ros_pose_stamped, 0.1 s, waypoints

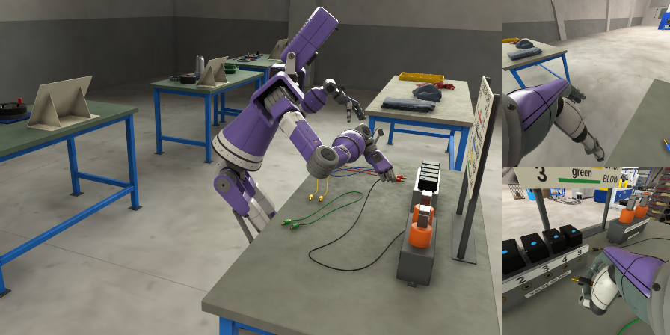R 529 -203 83, 44 21 -87, 33 -94 -5, 3, tips 17 34 106, 19 58 108, 6 45 62, -10 43 56. L 438 412 179, 36 -36 -86, -71 -71 0, 96, tips 15 12 123, 21 -106 124, 4 -106 125, -13 -107 122. Base. Camera 175 -1906 739, -11 93 -35, 99 13 3
right_pose: {position: {x: 0.5290, y: -0.2032, z: 0.0828}, orientation: {x: -0.955, y: -0.158, z: -0.241, w: 0.068}}
right_gripper: {position: 0.0028}
right_thumb: {thumb_x: 0.0173, thumb_y: 0.0340, thumb_z: 0.1057}
right_index: {index_x: 0.0189, index_y: 0.0582, index_z: 0.1076}
right_middle: {middle_x: 0.0062, middle_y: 0.0455, middle_z: 0.0624}
right_ring: {ring_x: -0.0098, ring_y: 0.0433, ring_z: 0.0559}
left_pose: {position: {x: 0.4384, y: 0.4119, z: 0.1794}, orientation: {x: 0.891, y: -0.371, z: 0.241, w: 0.099}}
left_gripper: {position: 0.0960}
left_thumb: {thumb_x: 0.0151, thumb_y: 0.0120, thumb_z: 0.1231}
left_index: {index_x: 0.0211, index_y: -0.1057, index_z: 0.1242}
left_middle: {middle_x: 0.0040, middle_y: -0.1062, middle_z: 0.1253}
left_ring: {ring_x: -0.0125, ring_y: -0.1069, ring_z: 0.1216}
base: {forward: 0.0000, left: 0.0000, turn_left: 0.000}

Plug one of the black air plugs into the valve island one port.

right_pose: {position: {x: 0.5334, y: -0.1543, z: 0.0798}, orientation: {x: -0.966, y: -0.081, z: -0.240, w: 0.054}}
right_gripper: {position: 0.0000}
right_thumb: {thumb_x: 0.0198, thumb_y: 0.0497, thumb_z: 0.0977}
right_index: {index_x: 0.0212, index_y: 0.0426, index_z: 0.0978}
right_middle: {middle_x: 0.0063, middle_y: 0.0445, middle_z: 0.0632}
right_ring: {ring_x: -0.0098, ring_y: 0.0424, ring_z: 0.0559}
left_pose: {position: {x: 0.4387, y: 0.4118, z: 0.1793}, orientation: {x: 0.892, y: -0.368, z: 0.244, w: 0.101}}
base: {forward: -0.0006, left: -0.0001, turn_left: -0.001}
